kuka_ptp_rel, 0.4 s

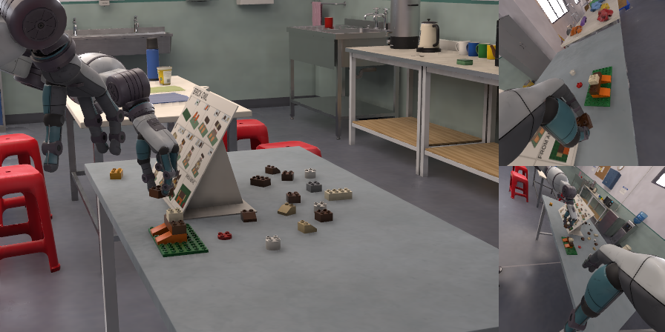R joints -16 58 61 123 -78 90 142, 386 -539 294, 1 0 -100, 66 75 0, 119, tips 21 -14 152, 30 130 154, 6 130 155. L joints 80 46 -78 117 57 -55 16, 600 29 83, -1 1 -100, -57 82 2, 12, tips 21 -36 152, 23 -81 154, 9 -55 79. Torso joints 494. Base. Camera 297 -1836 554, 26 94 -22, 96 -28 -2

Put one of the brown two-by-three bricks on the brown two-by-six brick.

R: PTP_REL {A1 -0.01, A2 -0.01, A3 -0.06, A4 -0.08, A5 -0.01, A6 -0.01, A7 -0.07}
L: PTP_REL {A1 -3.84, A2 -12.26, A3 3.19, A4 2.13, A5 -22.44, A6 -23.92, A7 37.01}
L: GRIP(0.0)
L: SET_thumb({thumb_x 0.1, thumb_y 2.2, thumb_z 1.6})
L: SET_index({index_x -0.5, index_y -2.2, index_z 1.5})
